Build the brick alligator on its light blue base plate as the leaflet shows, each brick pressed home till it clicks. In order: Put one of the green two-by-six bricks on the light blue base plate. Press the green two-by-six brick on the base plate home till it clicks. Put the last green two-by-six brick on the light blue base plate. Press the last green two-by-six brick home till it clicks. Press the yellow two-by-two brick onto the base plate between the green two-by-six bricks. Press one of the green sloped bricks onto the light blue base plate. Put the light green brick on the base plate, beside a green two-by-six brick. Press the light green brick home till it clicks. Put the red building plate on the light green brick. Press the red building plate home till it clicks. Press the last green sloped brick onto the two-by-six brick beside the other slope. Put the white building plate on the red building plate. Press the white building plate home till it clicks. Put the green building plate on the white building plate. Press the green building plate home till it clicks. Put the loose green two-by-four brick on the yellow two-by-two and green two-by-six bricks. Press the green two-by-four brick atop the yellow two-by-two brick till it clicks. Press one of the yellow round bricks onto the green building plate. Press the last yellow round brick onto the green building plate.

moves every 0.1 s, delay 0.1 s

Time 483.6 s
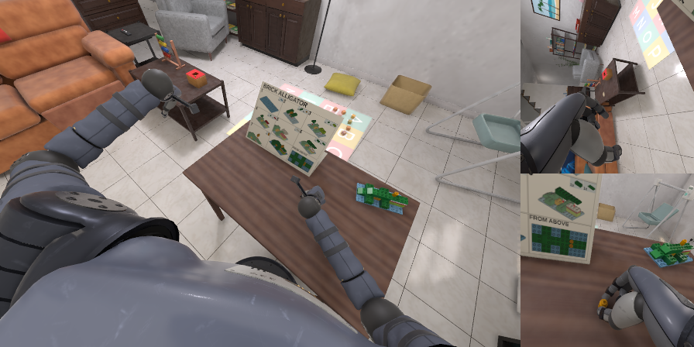C558 R553678332481593532585500552003t515533624i517558625m506544567r490540559l479540554e573631229 L413609389443582510482500402034t515487624i515420625m506456574r490460566l479461559e387580297

R510483499500502500500
R517479498500505500500m500500497l500501498
R524478497500507500500m500501498r499501499e511498499
R531480497500509500500e514497499
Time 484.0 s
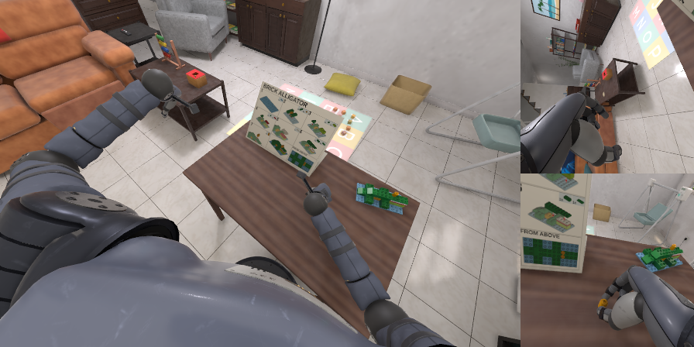C558 R559670331483593533588500547003t515533624i517559625m506544564r490541557l479540552e576630228 L413609389443582510482500402034t515487624i515420625m506456574r490460566l479461559e387580297

R540481496500511500500
R545483495500513501500m500501499r500501499l500501499
R548485495500514500500
R548487495500514500500e514495500
